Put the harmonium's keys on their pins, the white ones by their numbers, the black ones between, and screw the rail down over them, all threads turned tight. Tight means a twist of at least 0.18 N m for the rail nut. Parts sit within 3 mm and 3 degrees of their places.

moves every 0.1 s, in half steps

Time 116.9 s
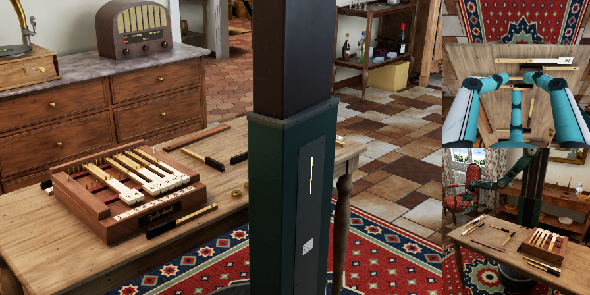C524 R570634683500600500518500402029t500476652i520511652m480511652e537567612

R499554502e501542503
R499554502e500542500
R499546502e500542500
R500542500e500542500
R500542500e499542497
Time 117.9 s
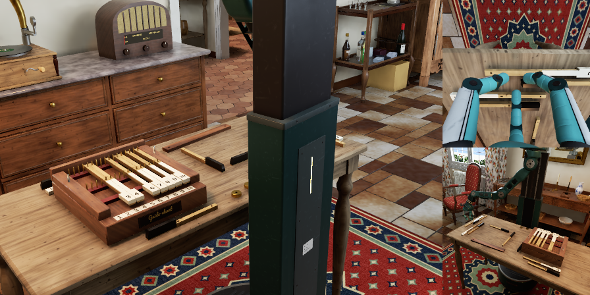C524 R571658683500600500518500402029t500476652i520511652m480511652e538589612

R500526500e497540496
hold
R500504500
hold
hold
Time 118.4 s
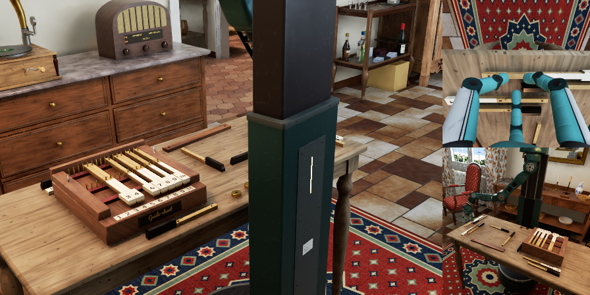C524 R570661683500600500518500402029t500476652i520511652m480511652e537594612

hold
R501520503
R503534504
R501538503
R502534501
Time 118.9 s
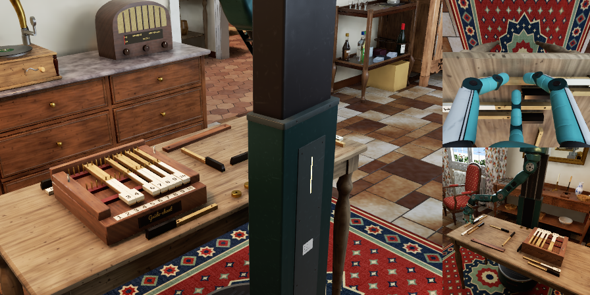C524 R571667683500600499518500402029t500476652i520511652m480511652e538593613

R499528502503500499500
R500520500
hold
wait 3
Rt500502500i498499500m502499500
Rt500504500i496498500m504498500
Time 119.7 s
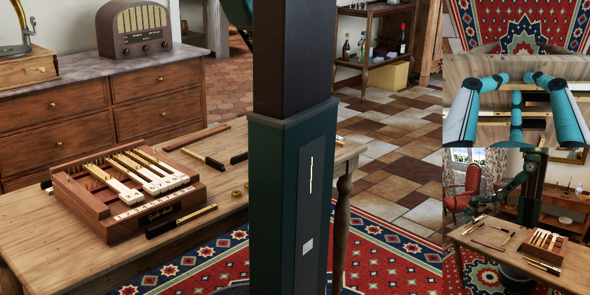C524 R571670683500600501518501402029t500477652i520511652m481511652e539592614

Rt500504500
Rt500504500i496498500m504498500
Rt500504500i496498500m504498500
Rt500504500i496497500m499500500
Rt500499500i495497500
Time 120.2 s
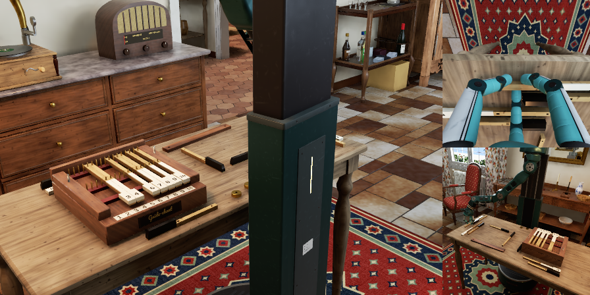C524 R571670683500600501518501402019t500483653i515509653m484509653e539592614

Ri495497500
Rt500498500i494497499
Ri494496499
Ri494496499
Ri494497499
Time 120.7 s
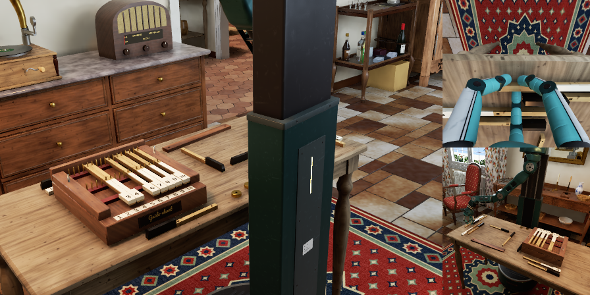C524 R571670683500600501518501402018t500481652i510506653m482511653e539592614

Rt500502500i496498498m503498499
Rt500505498i493496495m508496497
Rt500508497i490494493m512493495
Rt500507497i489494493m513493494
Rt500504498
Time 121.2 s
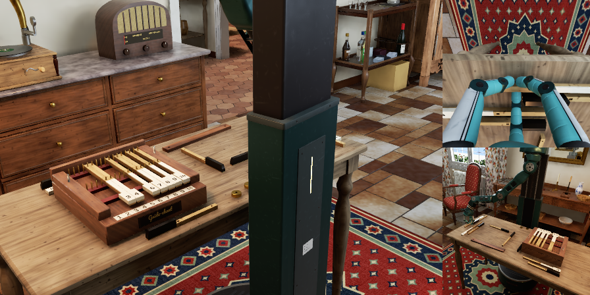C524 R571670683500600501518501402010t500488650i507504652m482510653e539592614

hold
hold
R501498503
R501492503
R500480500
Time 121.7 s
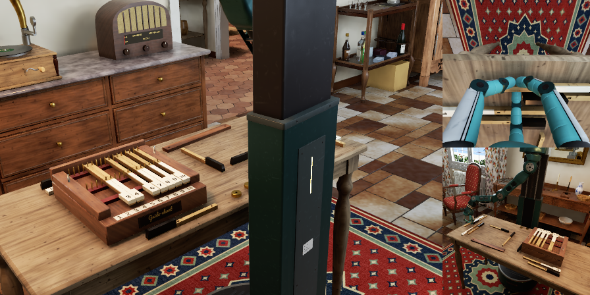C524 R571668684500600501518501402010t500489649i507504652m482510653e539592614

R500470500
R500462500
R500460500
R500468500
R500476500
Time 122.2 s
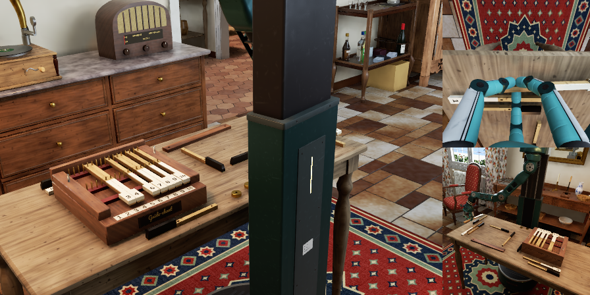C524 R571659683500600501518501402009t500489649i507504652m482510653e537594611

R500488500
hold
hold
hold
R500498500
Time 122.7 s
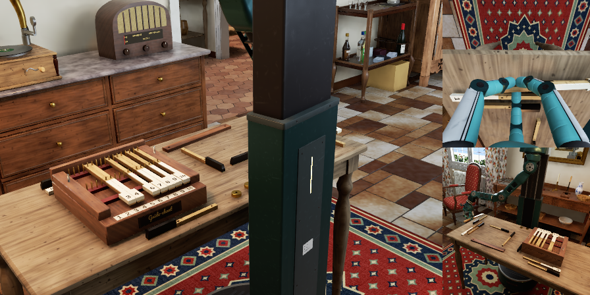C524 R571657684500600501518501402009t500489649i507504652m482510653e537594611

R500484500e500482500
R500470500e500466500
R500464500e499458502
R501474498e500468500
R500488500
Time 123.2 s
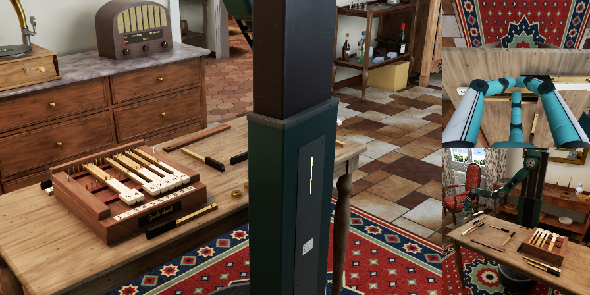C524 R571650683500600501518501402009t500489649i507504652m482510653e537587611

hold
hold
R485500495498490499500
R469500487498478499500
R451502481500466500500
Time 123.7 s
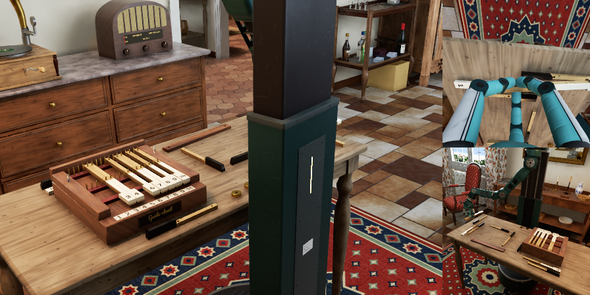C524 R566650682500600500528500404009t500489649i507504652m482510653e536588610

R439502475499456502500
R425504471497450501500
R416506466497446501500
R413508464499446502500
R410508465499446502500
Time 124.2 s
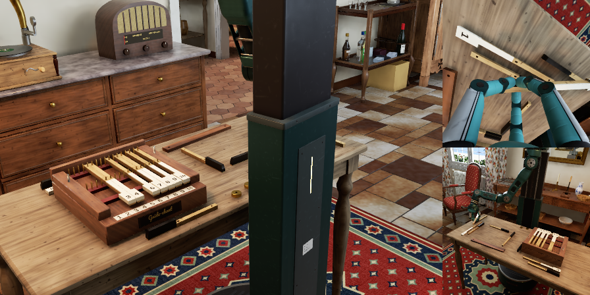C524 R545651674500600500569500427009t500489649i507504652m482510653e527595604

R410508465499448502500
R411508464499448502500
R409510463497448501500
R409510463497448501500
R409510463499448502500
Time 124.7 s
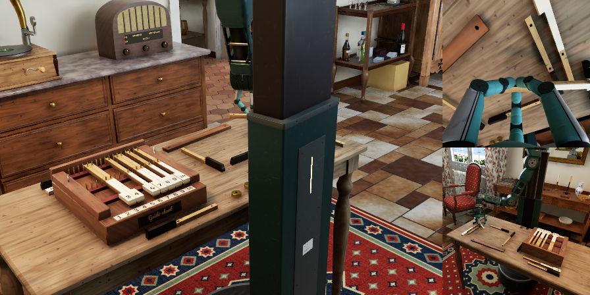C524 R521652664500600499595499468009t500489649i507504652m482510653e518599597

R409510463501448503500
R409510463502448501500
R410510461500448500500
R410508461502450501500
R410508461504450502500
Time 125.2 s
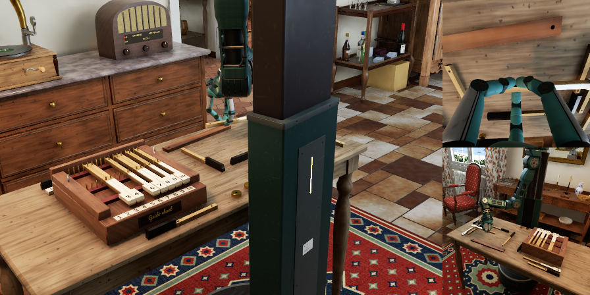C524 R497654655501600501599499514009t500489649i507504652m482510653e510602592

R409508463504448502500
R412508462505446503500
R415506464508446502500
R416506462511446501500
R419504461515446501500
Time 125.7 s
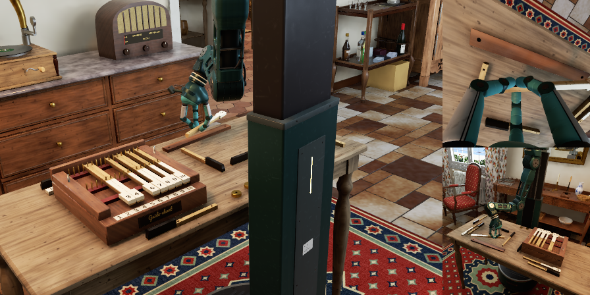C524 R476656646499600507583497556009t500489649i507504652m482510653e503603587

R423502463520444501500
R427502462522442500500
R432500465524442501500
R439498466527442500500
R446496469528440498500
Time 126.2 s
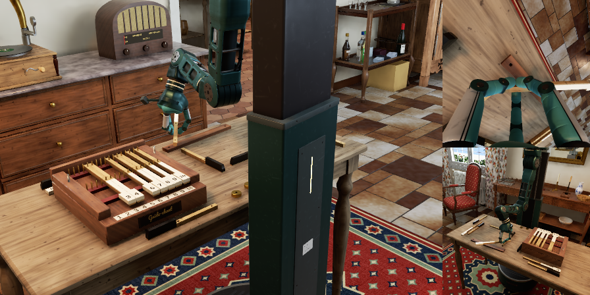C524 R455655636490596528539478589009t500489649i507504652m482510653e500605580

R452494470529436496500
R456494472529436496500
R461496475529434494500
R467496477529432494500
R471500477526430493500
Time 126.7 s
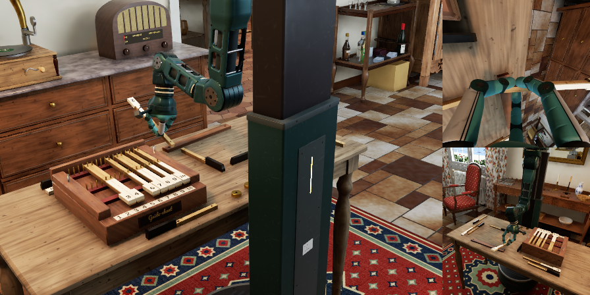C524 R444653630473587542481453586009t500489649i507504652m482510653e500605574

R475502479524430492500
R476504482522430491500
R477504482520428487500
R477504482518428486500
R477502482516428485500
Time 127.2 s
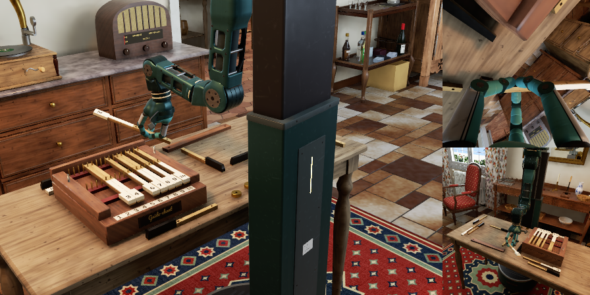C524 R438653626458583536434445551009t500489649i506504652m482510653e500605572

R477498482515428483500
R476494482513428482500
R474488481512426484500
R475484479511428483500
R473480478511428483500
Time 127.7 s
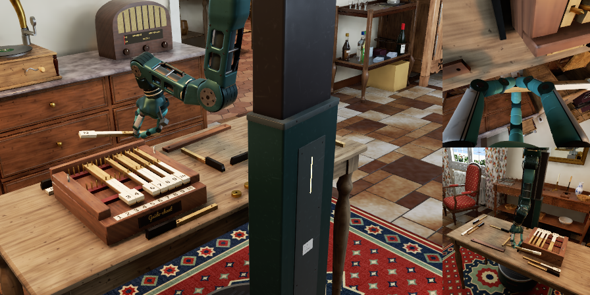C524 R431650620455588514411457485009t500489649i506504652m482510653e496605574

R470476474508428484500
R470474470508430484500
R470472466508432484500
R471472459509432482500
R469472454509434482500
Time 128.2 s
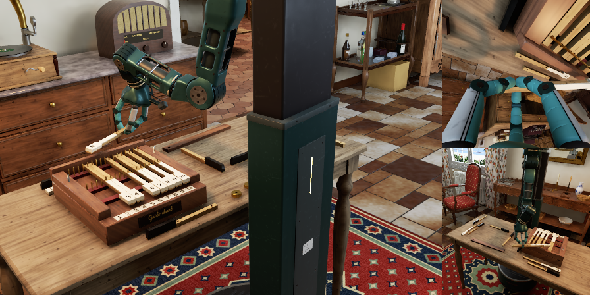C524 R424643611465594497429471435009t500489649i506504652m482510653e489603575

R469476445510436480500
R471480437510440480500
R473484427511442481500
R473488418511444483500
R473492409510448485500
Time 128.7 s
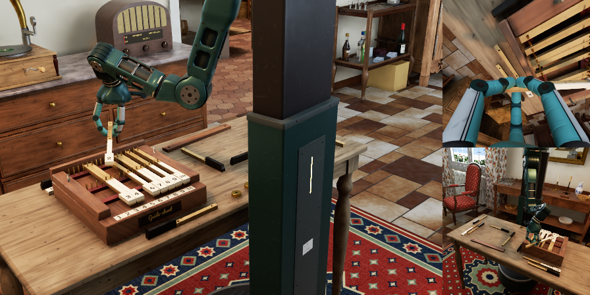C524 R416637591488599493475490404009t500489649i506504652m482510653e480602571

R476496402509454486500
R478502394506458492500
R480506390503462495500
R482508389497468496500
R484510395492472498500
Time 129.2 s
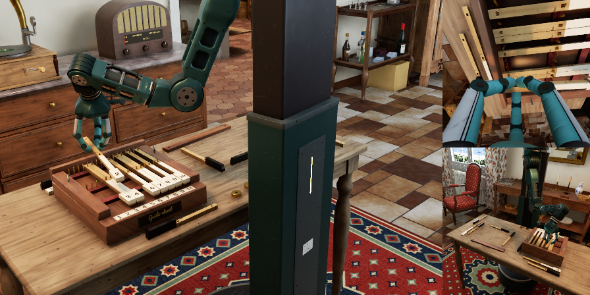C524 R410638563497600494510494401009t500489649i506504652m482510653e476600562

R488516414489478499500
R491522436489484499500
R494530466491492500500
R499534488
R502526501
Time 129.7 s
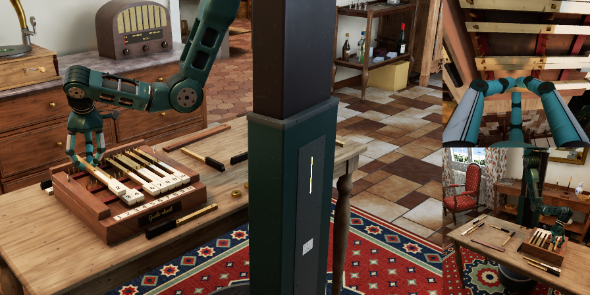C524 R408645551499599488520488403009t500489649i506504652m482510653e475599558

hold
hold
hold
R498504495496502503500
R500506491496502505500
R501508494
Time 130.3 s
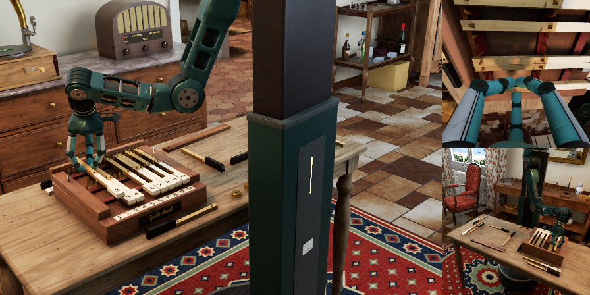C524 R408645551497599486519487403009t500489649i506504652m482510653e476600558

R501510498
R500512500
R500510500
R500510500
R500510500
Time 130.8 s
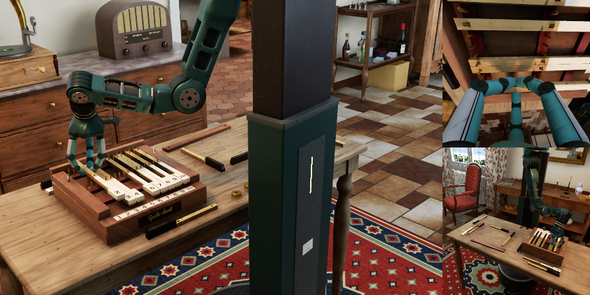C524 R408647550496599486519486403009t500489649i506504652m482510653e477600558

R500510500
R500508500
hold
R500504500
hold
hold
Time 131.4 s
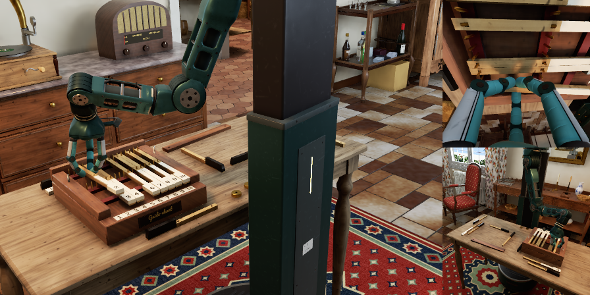C524 R408648550496599485519486403009t500489649i506504652m482510653e477600558

R500498500
R500494500
R500490500
R500490500
R500492500
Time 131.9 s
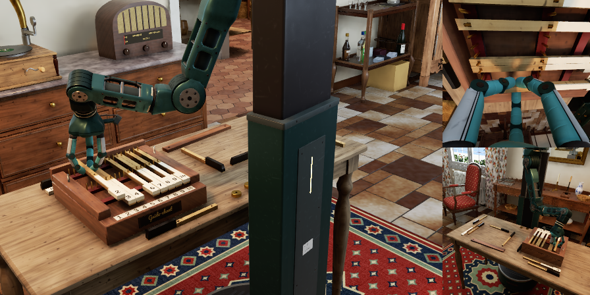C524 R408646550497599486519486403009t500489649i506504652m482510653e476600558

hold
hold
hold
R500504500501498498500
R499506502502496496500
R500506500
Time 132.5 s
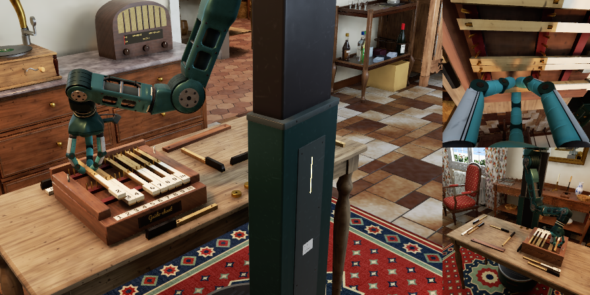C524 R408646550498599486520487403009t500489649i506504652m482510653e476600558

R500508500
R500510500
R500510500
R500510500
R500508500
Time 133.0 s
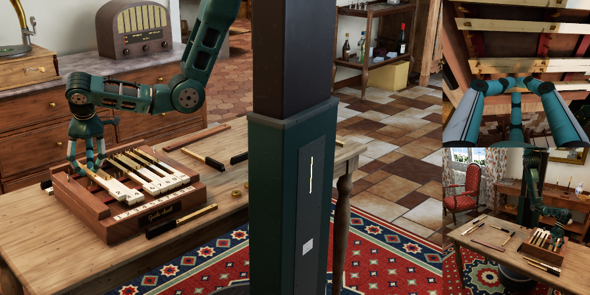C524 R408648550498599486520487403009t500489649i506504652m482510653e476600558

R500506500
hold
hold
hold
Rt500499500i493496495m510494495
Rt500495502i501501498m505497497
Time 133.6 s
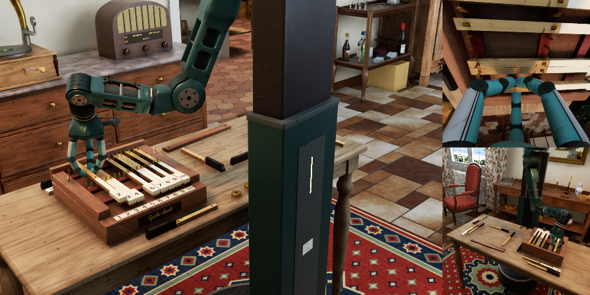C524 R408649550498599486520487403010t500489649i506504651m482510653e476600558

Rt500489503i510506500m500500499
Rt500489503i513508501m498501500
Rt500492502i513508502m498501500
Ri508505501
Ri503501500
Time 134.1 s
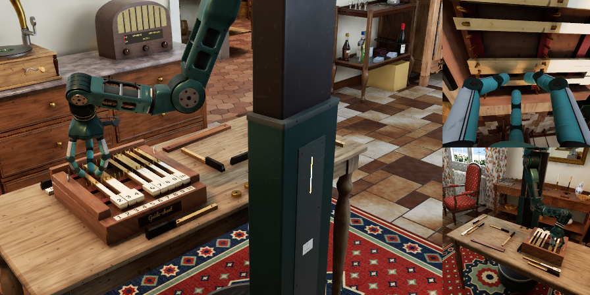C524 R408648550498599486520487403030t500477652i521512652m480511652e476600558

hold
Ri499499500
hold
R502500501
R502498501
R500494500t500499500
R500486500
R496476503503498499500
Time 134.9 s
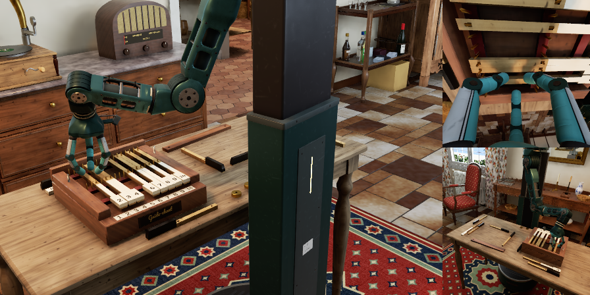C524 R408647550498599486520487403030t500476653i520512652m480512652e476600558

R494464508505496498500
R483462525511488501500t500501500
R469474550520474501500
R458486569518466500500
R451494578512462499500
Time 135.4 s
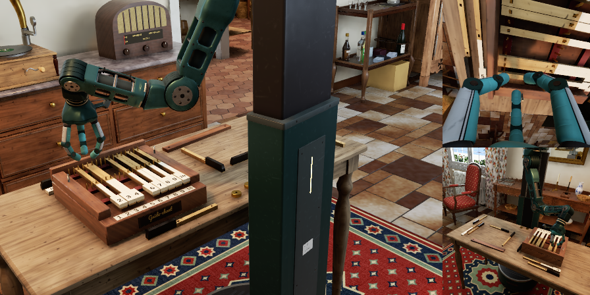C524 R403639560500600497536498407030t500477652i520512652m480512652e472598559

R449506582506462501500
R451518583502462501500
R461538572500466500500
R473562551499472502500
R484578528501482503500
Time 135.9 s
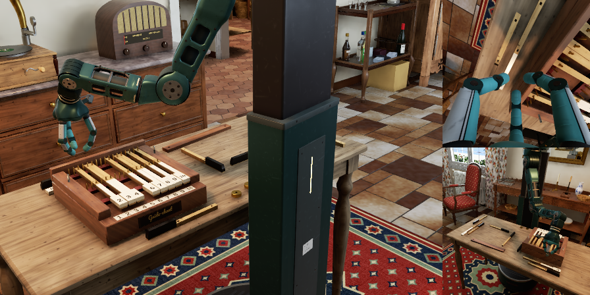C524 R392645580501600500563499423030t500477652i520512652m480512652e468596566

R495580511
R500568500
R501552498499500502500
R501532498
R500516500
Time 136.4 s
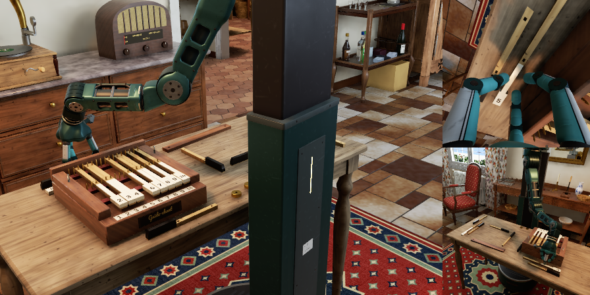C524 R391661581500600500566500425030t500477652i520512652m480512652e468597567

hold
hold
hold
R500516500
R500532500
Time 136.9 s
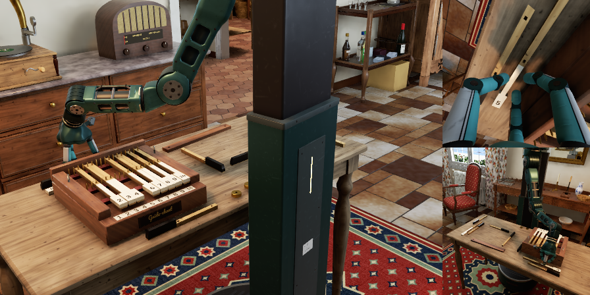C524 R391663581500600500566500425030t500477652i520512652m480512652e468597567

R500536500501500503500
R501534498
R501528498
R500518500
R500510500
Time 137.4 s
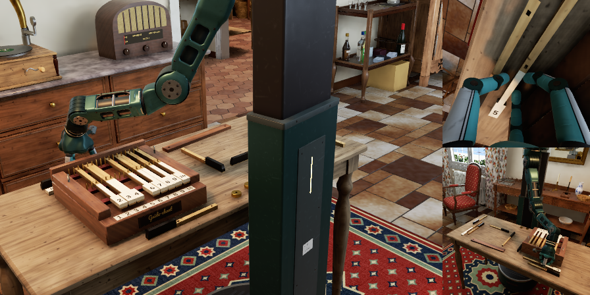C524 R391669581499600500566501425030t500477652i520512652m480512652e467596567

hold
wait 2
Rt500505500i496498500m504498500
hold
Rt500505500i496498500m504498500
Rt500505500i496498500m504498500
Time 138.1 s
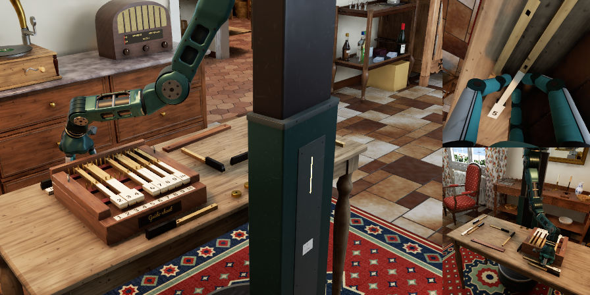C524 R391670581499600500566501425022t500482653i517510652m483510652e468596567

Rt500505500i496498500m504498500
Rt500500499i495497500m500500499
Rt500499499m500500499
Ri494497499
Rt500505498i497498498m503498499
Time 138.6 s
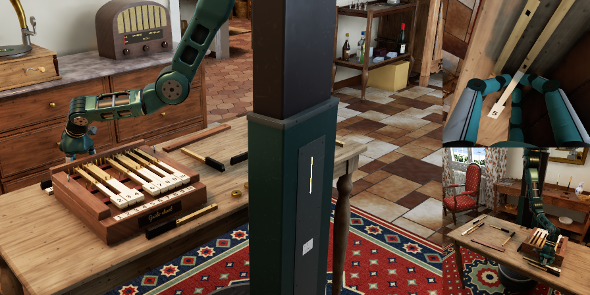C524 R392670581499600500566501425018t500481653i513507653m484509652e468596567

Ri499499498
R500500500t500505499
R500494500i499499499m501499500
R500486500
R500476500
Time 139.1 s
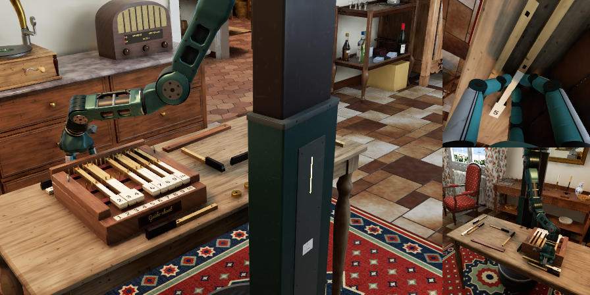C524 R392668581499600500566501425017t500482653i513508652m485508652e468597567

R497466501
R497458501
R500462500
R500472500
R500482500m501498499
